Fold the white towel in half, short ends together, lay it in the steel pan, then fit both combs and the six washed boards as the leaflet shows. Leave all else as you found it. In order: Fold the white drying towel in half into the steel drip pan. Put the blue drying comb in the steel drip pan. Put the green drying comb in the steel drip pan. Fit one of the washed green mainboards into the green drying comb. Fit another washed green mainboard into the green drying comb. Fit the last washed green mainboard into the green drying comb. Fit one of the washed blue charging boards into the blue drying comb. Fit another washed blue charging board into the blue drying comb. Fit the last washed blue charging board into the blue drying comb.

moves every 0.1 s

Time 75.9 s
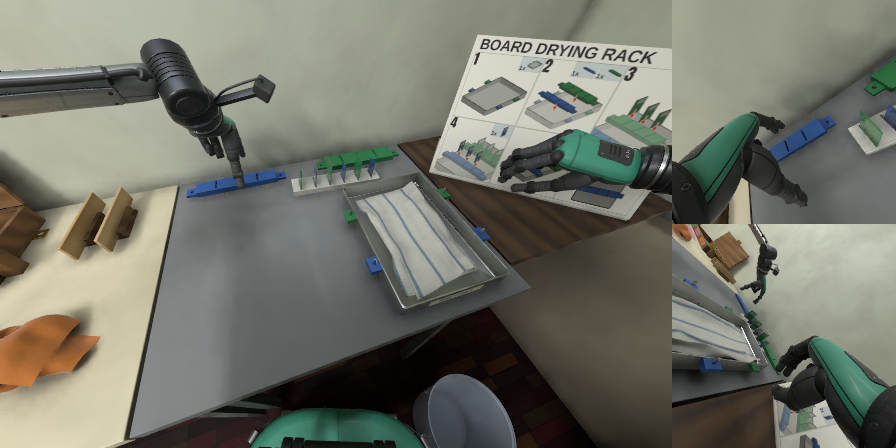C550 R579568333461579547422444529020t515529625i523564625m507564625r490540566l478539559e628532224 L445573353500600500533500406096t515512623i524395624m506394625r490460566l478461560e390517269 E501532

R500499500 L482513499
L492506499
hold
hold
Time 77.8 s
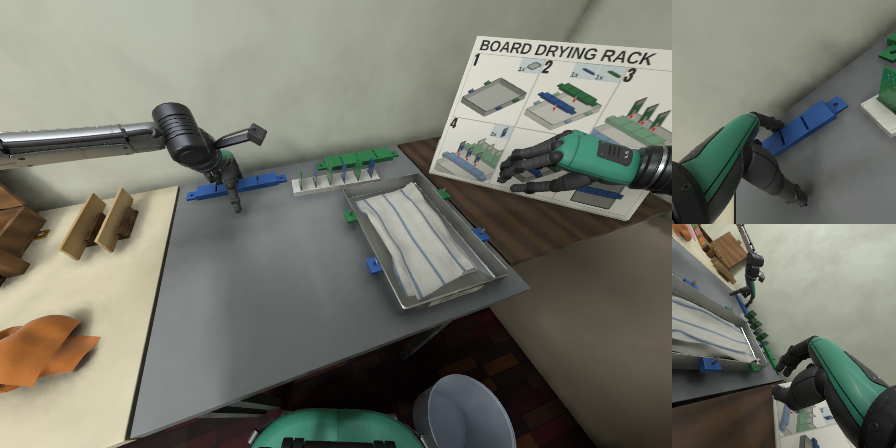C550 R579568334461579547422444529020t515529625i523564625m507564625r490540566l478539559e628533225 L438589353500600500532500405096t515512623i524393624m506393625r490460566l478461560e388523268 E501532

L499500503t500484501
L498500506t500488500
L498500508t500488500
L497500509t500488500
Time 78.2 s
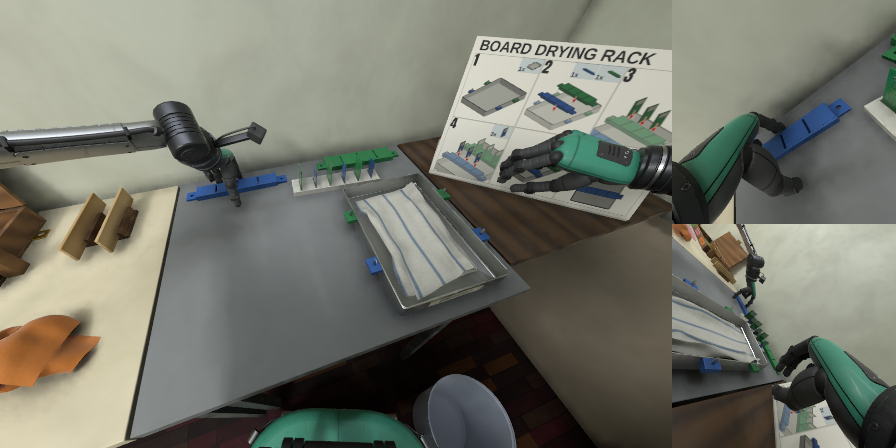C550 R579568334461579547422444529020t515529625i523564625m507564625r490540566l478539559e628533225 L437589355500600500532500405082t515493624i523398626m506394625r490460566l478461560e389523268 E501532

L497499509t500487500
L497499508t500486500
L497499508t500486500
L497500507t501495499i500501500m500504500
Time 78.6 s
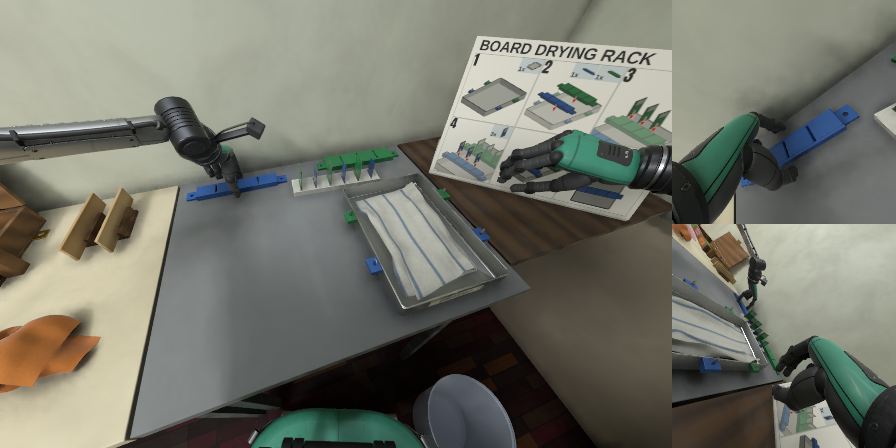C550 R579568334461579547422444529020t515529625i523564625m507564625r490540566l478539559e628533224 L436589358500600500532500405067t515478624i523399626m506394625r490460566l478461560e390524270 E501532

L498500505t502484496i500510502m500513501r500500498l501499498
L499499503t500503500i501501499m500504500r500501500l501500500
L500499501t500507501i501502498m500505500
Li501499497m500507499r500500501l500500501
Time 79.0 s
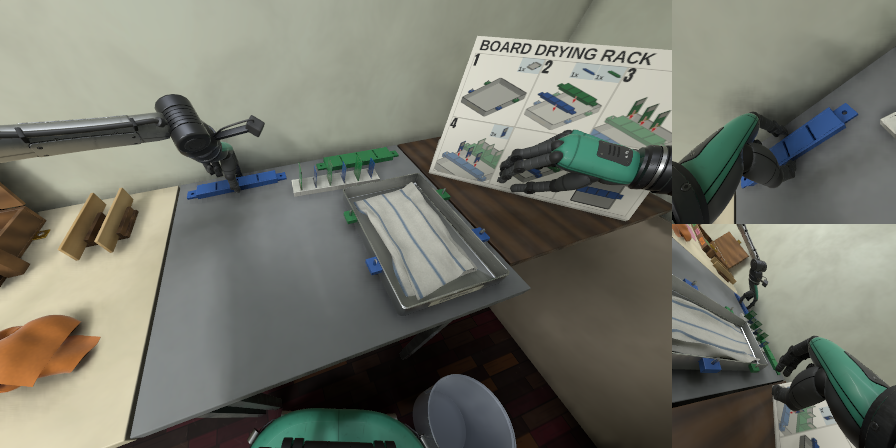C550 R579568334461579547422444529020t515529625i523564625m507564625r490540566l478539559e628533224 L436589360500600500532500405055t515474624i524406628m506401626r490460566l479461559e391524271 E501532

Li500502498m500511500
Lt500503500i500506499m500512500
Lt500503500i500511500m500512500
Li500511500m500512500
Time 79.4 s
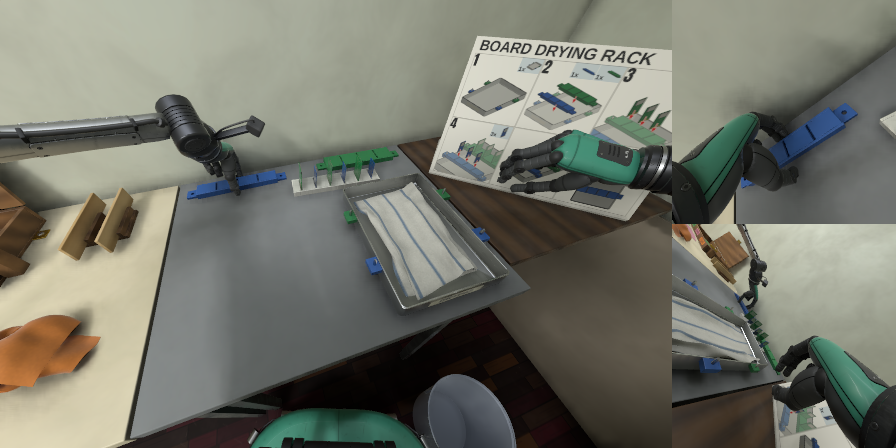C550 R579568334461579547422444529020t515529625i523564625m507564625r490540566l478539559e628533225 L436589360500600500532500405050t515480624i524414626m506416626r490460566l479461560e391524271 E501532

Lt500503500i500511500m500512500
Li500512500m500498500
Lt500502500i500512500
Lt500498500i500504500m500502499
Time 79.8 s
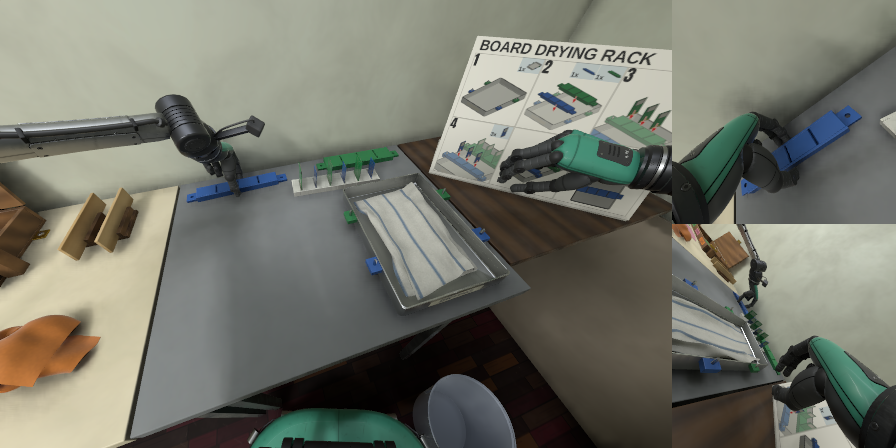C550 R579568334461579547422444529020t515529625i523564625m507564625r490540566l478539559e628533224 L436589360500600500532500405044t515483624i524428626m506420626r490460566l479461560e391524270 E501532

Lt501481496i499507498m500516497r500500498l500500498
Lt503465489i498513495m499523493r500500497l500500497
Lt504459483i498520493m499522492r500500497l501500497
L500498500t504462484i498522493r500500497l501499497
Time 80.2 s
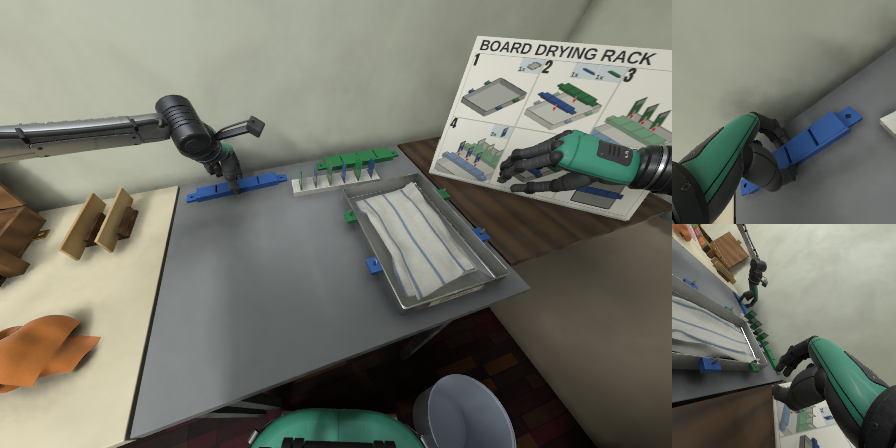C550 R579568334461579547422444529020t515529625i523564625m507564625r490540566l478539559e628533224 L436589360500600500532500405032t515476623i524429625m506429624r490460563l479461557e391524270 E501532

L500494500t504461484i497524493m500521493r500500497
L500486500r500500497l500500498e500491498
L500477500m499521492r500500497l500500498
L500468500t505459483l500500498
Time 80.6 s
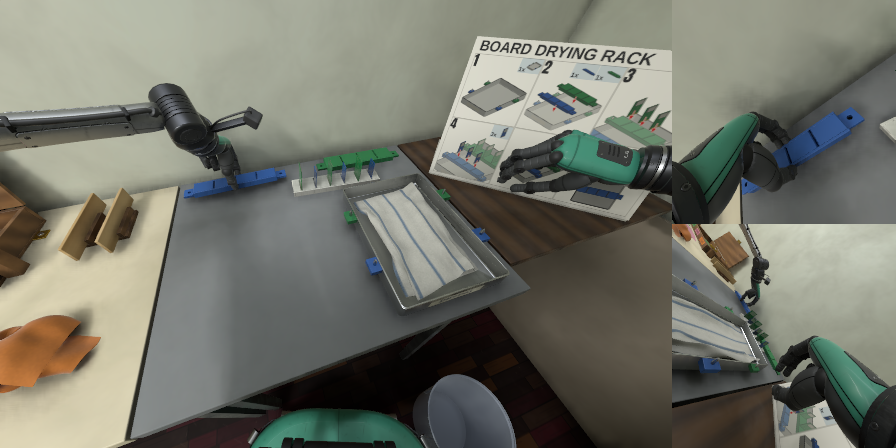C550 R579568334461579547422444529020t515529625i523564625m507564625r490540566l478539559e628533225 L436584360500600500532500405031t515477624i523430625m507430625r490460560l479460554e391521270 E501532

L500461500i498522492r500499497l500499498
L504460498
L511465495
L521475490r500499499l500499499e506488503
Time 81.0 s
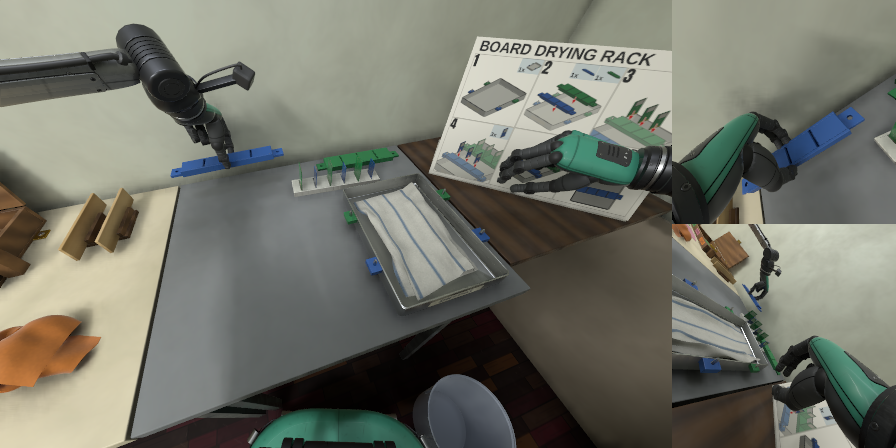C550 R579568334461579547422444529020t515529625i523564625m507564625r490540566l478539559e628533225 L438568359500600500532500405031t515477624i524430625m507430625r490459557l478459552e391517269 E501532

L532487484e510488505
L540495481e512490508
L543500479r499499499l500500499e516492512
L544500479
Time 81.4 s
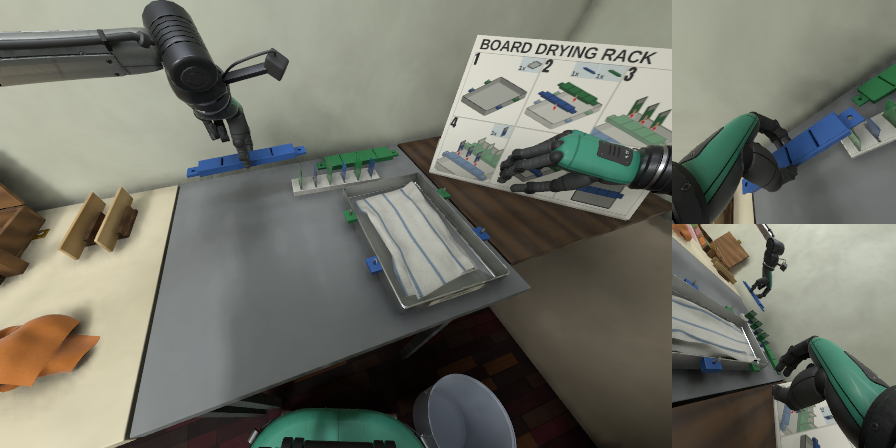C550 R579568333461579547422444529020t515529625i523564625m507564625r490540566l478539559e628532224 L454565351500600500532500405031t515477624i524431625m507430625r490458556l478458551e396512272 E501532

L544498479
L543499478
L543500478e525491514
L544500479500501501500
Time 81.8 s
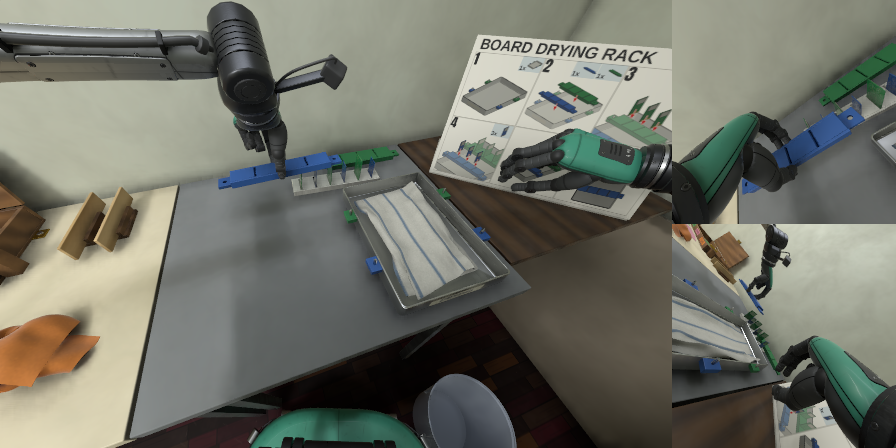C550 R579568333461579547422444529020t515529625i523564625m507564625r490540566l478539559e628532224 L473565342500600500532500405031t515477624i524431625m507430625r489458556l478458551e405509278 E501532

L544500479
L544499479
L544499479e534493512
L544499479e535492510
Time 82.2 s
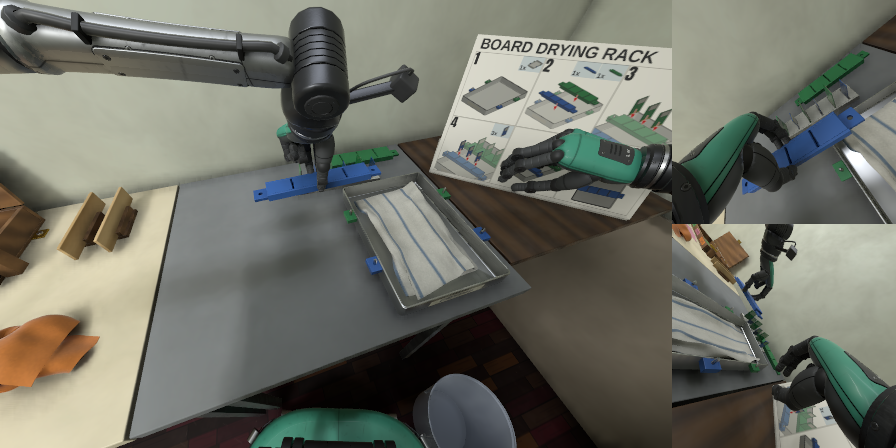C550 R579568333461579547422444529020t515529625i523564625m507564625r490540566l478539559e628532224 L492565333499600500531501405031t515477624i524431625m507430625r489458556l478458551e419506284 E501532

L543500479e538494509
L544500479
L544500479
L541503480
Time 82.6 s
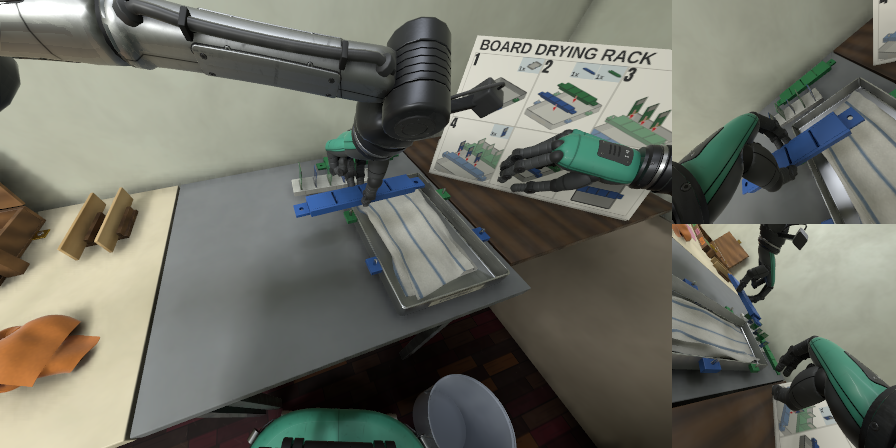C550 R579568334461579547422444529020t515529625i523564625m507564625r490540566l478539559e628533224 L509565326499600500531500405031t515477624i524431625m507430625r489458556l478458551e436505288 E501532

L537505482e536501502
L533508484e534501500
L530510485
L529510486
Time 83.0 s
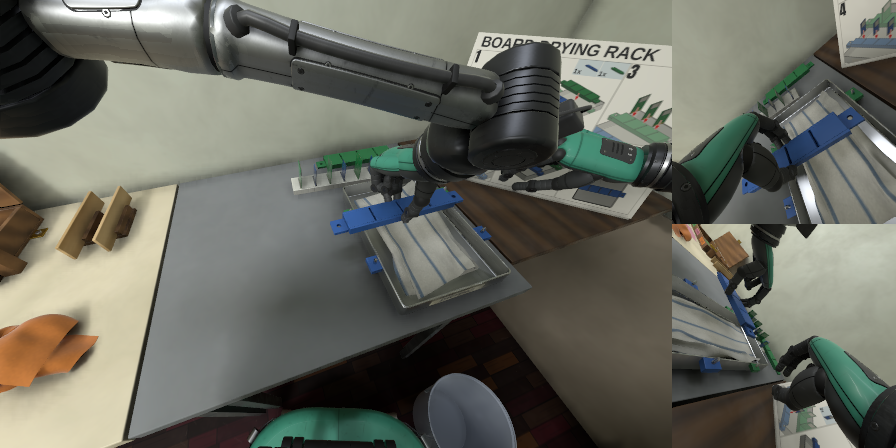C550 R579567333461579547422444529020t515529625i523564625m507564625r490540566l478539559e628532224 L527568317499600500531500405031t515477624i524431625m507430625r489458556l478458551e451505288 E501532

L530511486e527521503
L526510487e522528505
L517507491t506459482r500499500e515521503
L509504495
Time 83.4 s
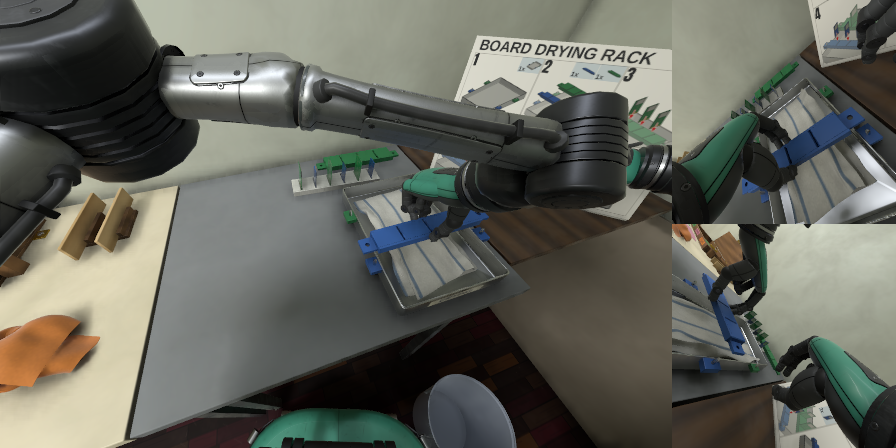C550 R578568333461579547422444529020t515529625i523564625m507564625r490540566l478539559e628533224 L537573312499600500531500405031t515477624i524431625m507430625r489458556l478458551e460515290 E501532

L504501498
hold
hold
hold
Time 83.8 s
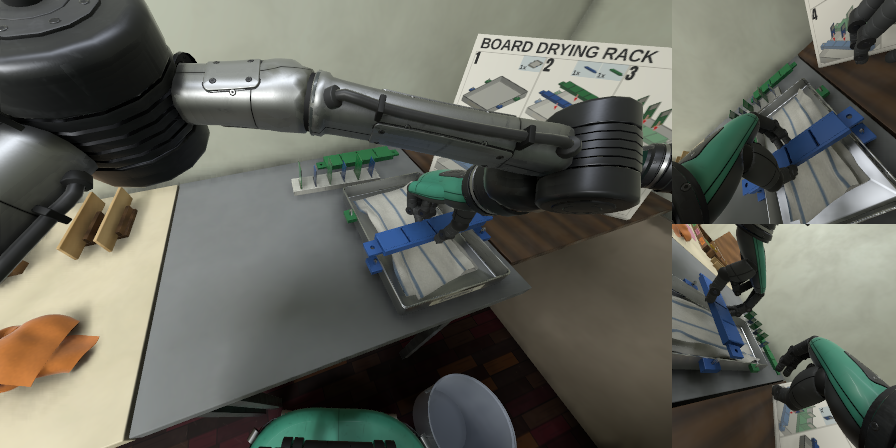C550 R579568333461579547422444529020t515529625i523564625m507564625r490540566l478539559e628532224 L538573312500600500531500405031t516477624i524430625m507431625r490457556l478458551e462515290 E501532

hold
L501501498
L503503495500501500500
L505504492
L505505492500502501500e504510501
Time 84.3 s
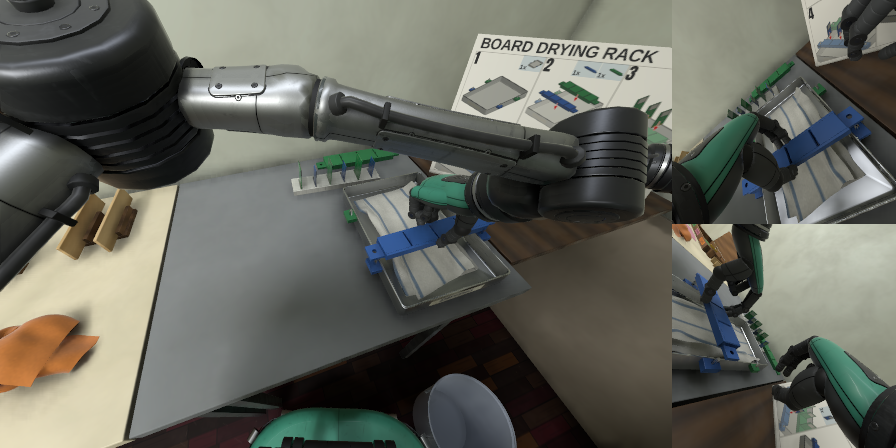C550 R579568333461579547422444529020t515529625i523564625m507564625r490540566l478539559e628532224 L539574310499600500531500405031t516477624i524430625m507431625r490457556l478458551e463516290 E501532

L503505494e503513502
L501504497e501511502
L500502499
hold
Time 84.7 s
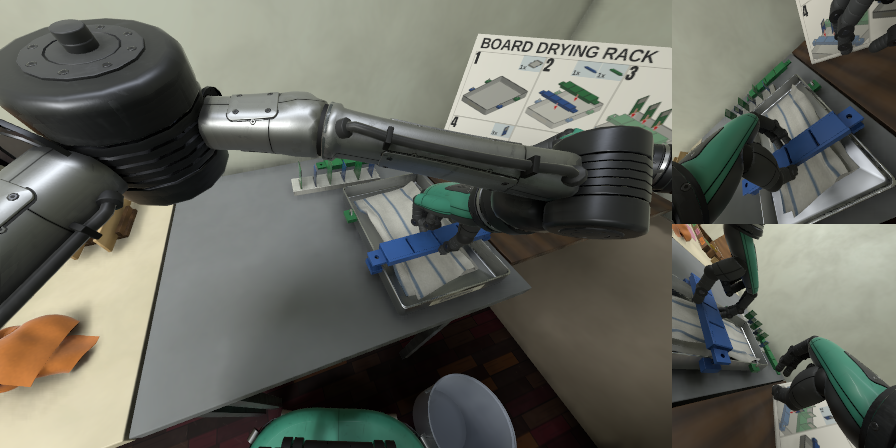C550 R579568333461579547422444529020t515529625i523564625m507564625r490540566l478539559e628532224 L540576308499600500529500404031t516477624i524430625m507431625r490457556l478458551e464520290 E501532

hold
L500500499
L500502500
L500504500
L500504499
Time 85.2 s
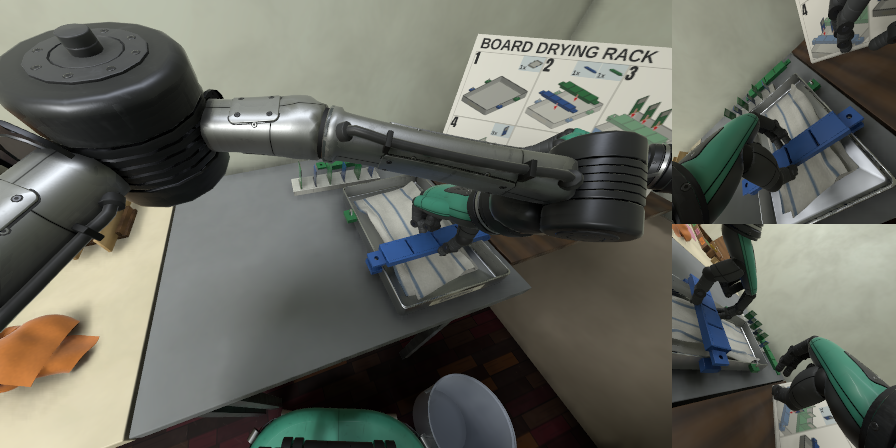C550 R579568333461579547422444529020t515529625i523564625m507564625r490540566l478539559e628532224 L540578309499600500529500404031t515477624i524430625m507431625r490457556l478458551e464521290 E501532

L500504499
L500504499
L500504499
L500504499
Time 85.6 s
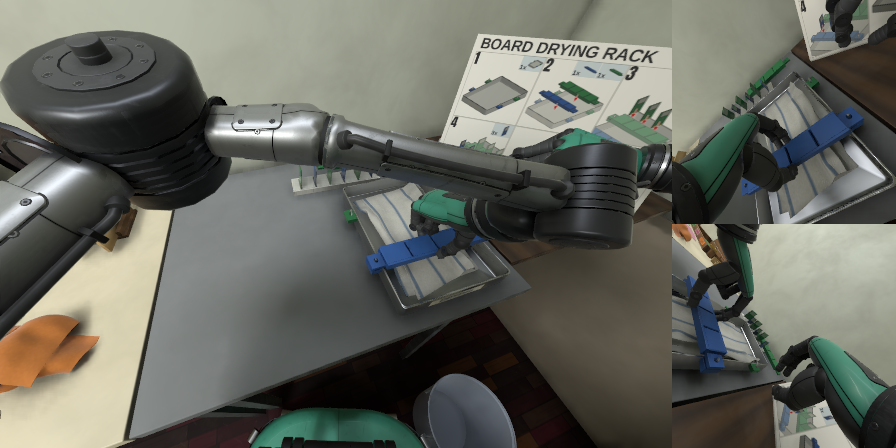C550 R579568333461579547422444529020t515529625i523564625m507564625r490540566l478539559e628532224 L540580308498600500529500404031t516477624i524430625m507430625r490457556l478458551e464522290 E501532

L500503499
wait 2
Lt502478494i499511497m499511496
Lt500501500i500501500m500501500
Li500499500m500499500
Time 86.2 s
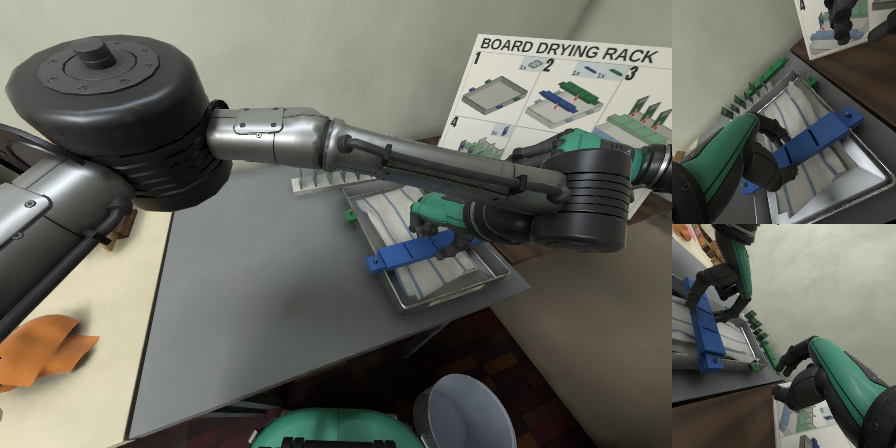C550 R579568333461579547422444529020t515529625i523564625m507564625r490540566l478539559e628532224 L540580308499600500529500404033t516477624i524429625m506429625r490457556l478458551e464522291 E501532

Lt500501500i500499500m500499500
Lt500501500i500499500m500499500
Lt500502500i500498500m500498500
L500500500t500508500i499492500m500492500r500502503l501501503
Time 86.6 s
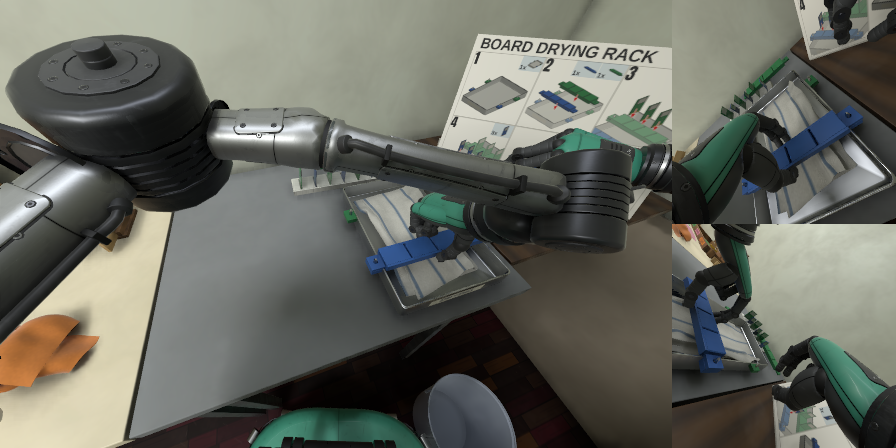C550 R579568333461579547422444529020t515529625i523564625m507564625r490540566l478539559e628532224 L541580308499600500529500404039t515480624i524426625m507426625r490457556l478458551e464522291 E501532

Lt500506500i499492500m500492500r501503504l500501503
Li500496500m500496500r500502506l501502506
Lt499500500i500501500m500501500l500501503
L500496500t500499500
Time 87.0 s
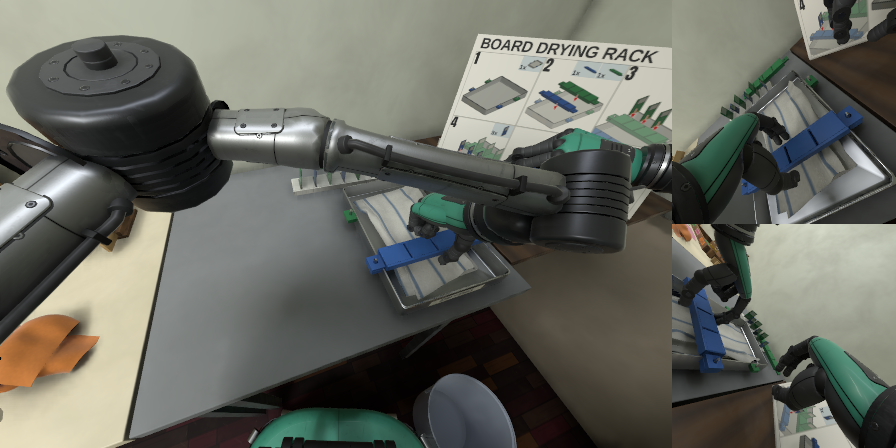C550 R579568333461579547422444529020t515529625i523564625m507564625r490540566l478539559e628532224 L541580308499600500529500404049t515485624i524421626m507421625r490460562l478460556e464522291 E501532

L500489500r500500502l500500502
L499478500r500500502
L498466500r500500502
R495499504498503499500t500495500i500505500m500505500 L490464500500502500500r500500502l501500502e487480499
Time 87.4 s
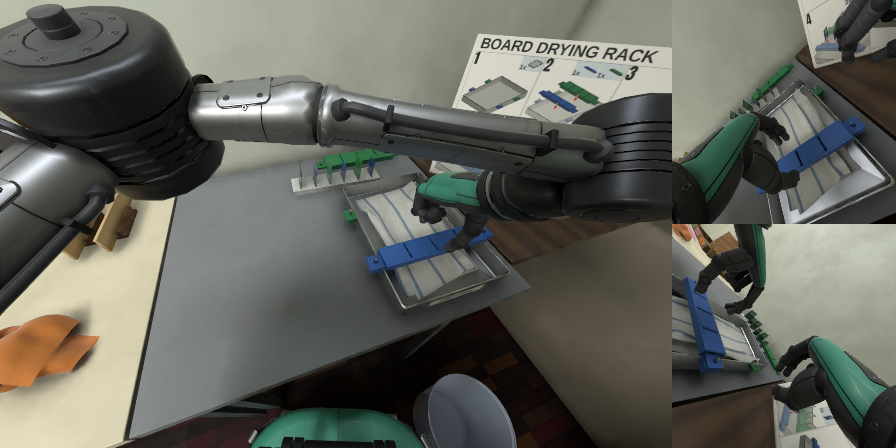C550 R578568334461579547422444530020t515529625i523564625m507564625r490540566l478539559e628532224 L540569308499600500529500404048t515484624i524422626m507422625r490460564l478460558e463519290 E501532

R486498511495507499500t500489500i500511500m500511500 L478470500500506500500r500500502e471474500
R479497518492510498500t500485500i500515500m500516500 L465479500500511500500e456476501
R475497521491511497500t500483500i500517500m500517500 L455487500500514500500e445485501
R474496522491512497500t500482500i500517500m500517500 L450492500499514500500e438494499
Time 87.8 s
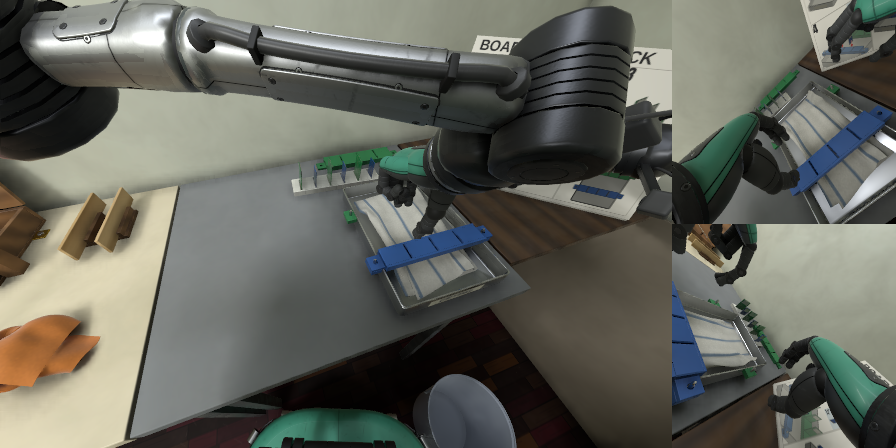C550 R570568341470586542426452547057t515511625i524583626m507583625r490540566l478539559e627538230 L524562308499600501512501401048t515484624i524422626m507422625r490460566l479461559e446510291 E501532

R475496522490513497500t500482500i500518500m500517500 L449492499499515500500
R475496522490513498500t500482499i500514500m500517500e492509531 L450492499499515500500
R475496522490513498500t500485498i500513499m500515500 L450492499499515500500
R475496523490513497500i500509498 L450492499499515500500
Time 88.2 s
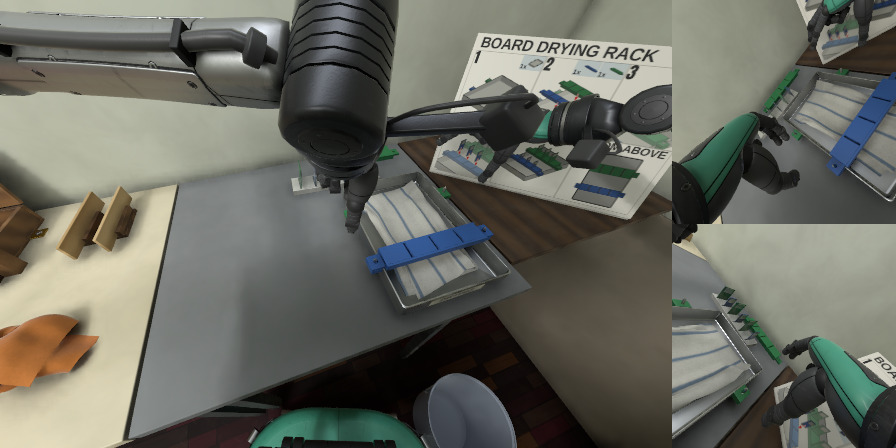C550 R559566350481593533435463566096t515490623i524603625m507604626r490540566l478539559e623542243 L502558307500600501489501401048t515484624i524422626m507422625r490460566l479461559e417511285 E501532

R475496523491513497500i500505499 L449492499499515500500
R475497522491512497500 L449492500499515500500
R476497522490512496500 L449492500500515500500
R476497523490513496500 L450492500500515500500
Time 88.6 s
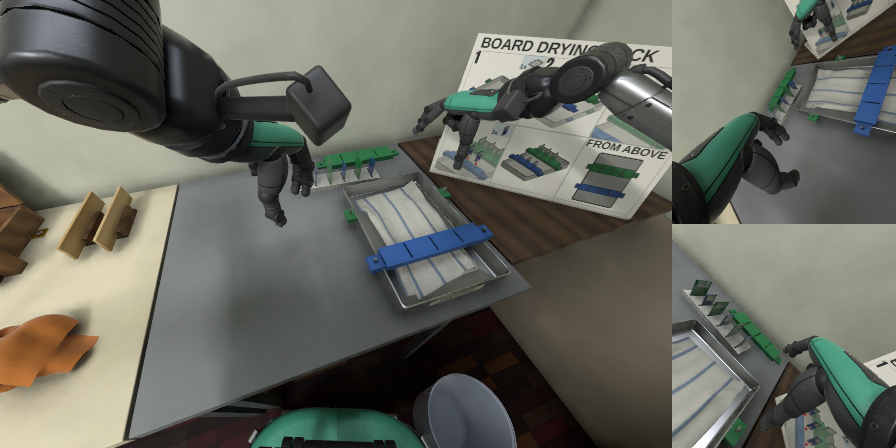C550 R549564360490597521447477582096t515488623i524605624m507606626r490540566l478539559e614544260 L480554307500600501467501406048t515484624i524422626m507422625r490460566l479461559e391518269 E501532

R475498523490513497500 L450492499499515500500
R475499522490512497500 L449492500499515500500
R476499522490512497500 L449492500499515500500
R476501522490512497500 L450492500500515500500
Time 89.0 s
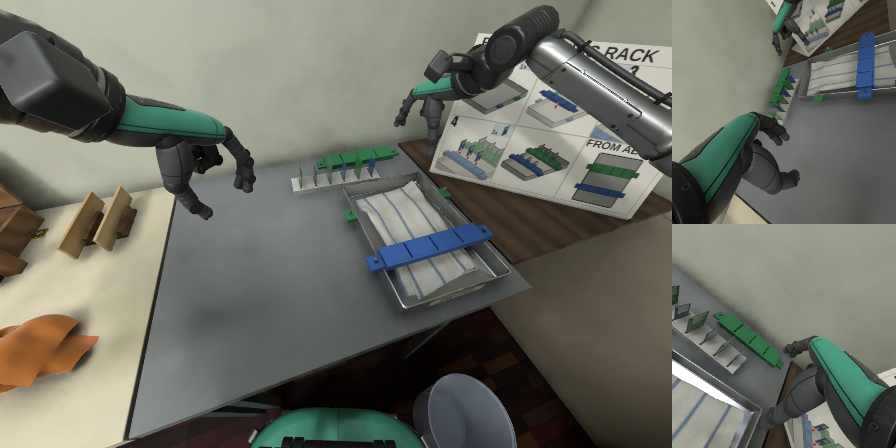C550 R538564369497600508463492592096t515488623i524605624m507606626r490540566l478539559e600542276 L458551307500600500447500415048t515484624i524422626m507422625r490460566l479461559e376526247 E501532

R475505523491511497500 L452492500500515500500
R473513525494508498500 L459494500500513500500
R470522527e460498520 L470496500500509500500
R473525524e465500515 L483497500499505500500
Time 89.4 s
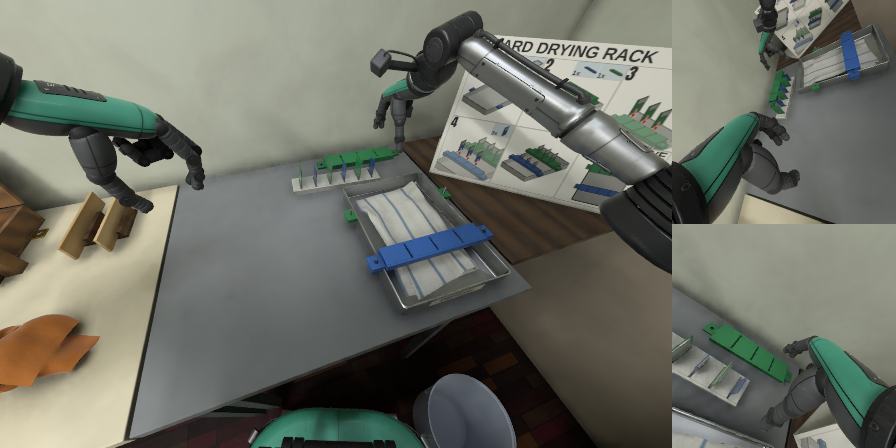C550 R526571380499600500471500596096t515488623i524605624m507606626r490540566l478539559e583540287 L442549307500600501434501425048t515484624i524422626m507422625r490460566l479461559e372529232 E501532

R481519517 L493498500
R490512509
R497506504500500499500
hold
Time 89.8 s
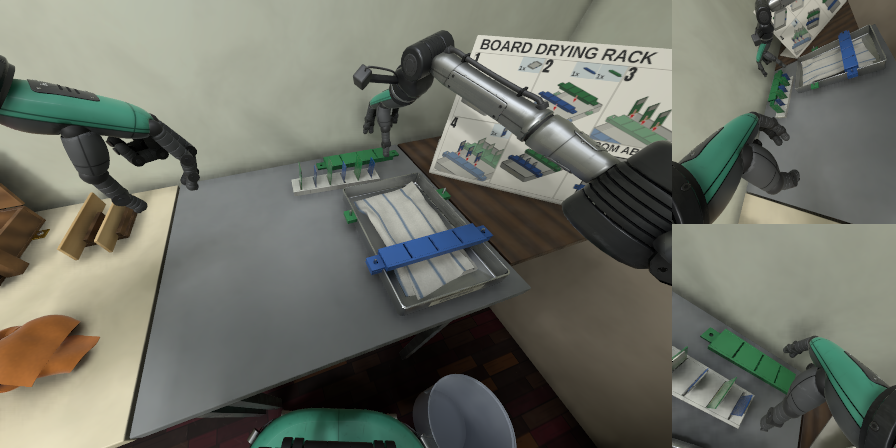C550 R522575384500600500471500596096t515488623i524605624m507606626r490540566l478539559e575540289 L441549307500600500433500425048t515484624i524422626m507422625r490460566l479461559e371529231 E501532

R500500500
hold
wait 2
R500506502
R500512505500499500500
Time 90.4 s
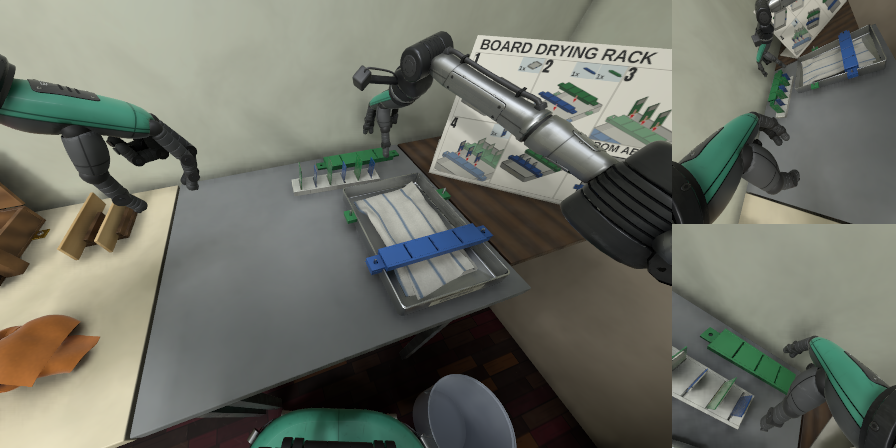C550 R522576384500600500471500596096t515488623i524605624m507606626r490540566l478539559e574541290 L441549307500600500433500425048t515484624i524422626m507422625r490460566l479461559e371529231 E501532

R500519506
R500521507500499501500
R500520504
R500516501
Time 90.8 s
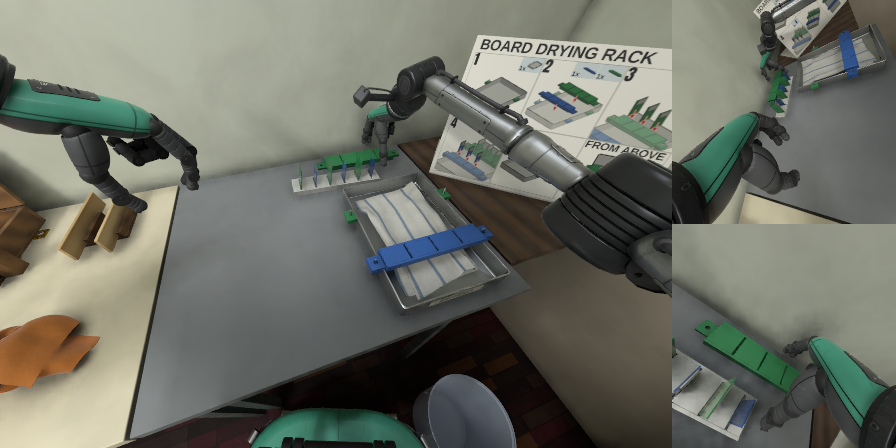C550 R522585387499600500470500595096t515488623i524605624m507606626r490540566l478539559e571544290 L441549307500600500433500425048t515484624i524422626m507422625r490460566l479461559e371529231 E501532

R501514499
R501513497
R502508492
R504502488
